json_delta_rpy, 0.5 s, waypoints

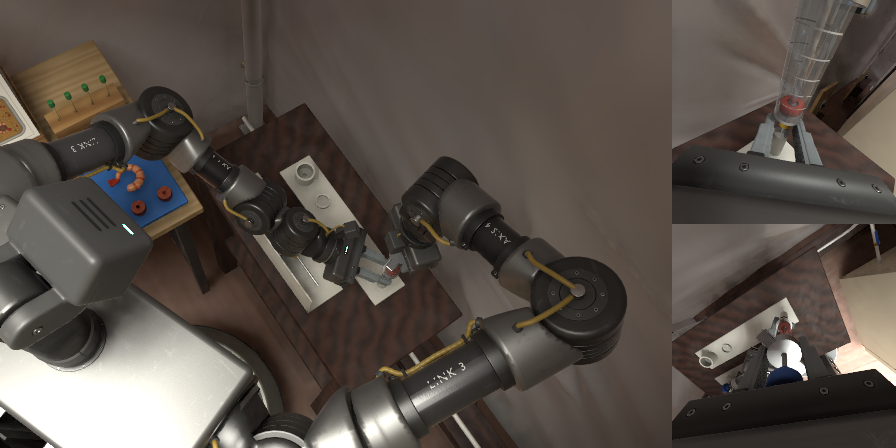R 477 -240 210, 0 0 -100, -62 -78 0, 41. L 475 -234 83, 30 -88 -38, -95 -32 0, 26. Base. Camera 70 -240 1248, 35 12 -93, 55 -83 10

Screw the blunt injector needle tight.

{"right": {"position": {"x": 0.7, "y": 0.4, "z": 0.5}, "rotation": {"roll": -0.1, "pitch": -0.2, "yaw": 38.3}, "grip": 0.28}, "left": {"position": {"x": -0.1, "y": -0.1, "z": 0.0}, "rotation": {"roll": -0.1, "pitch": 0.0, "yaw": 0.0}}}
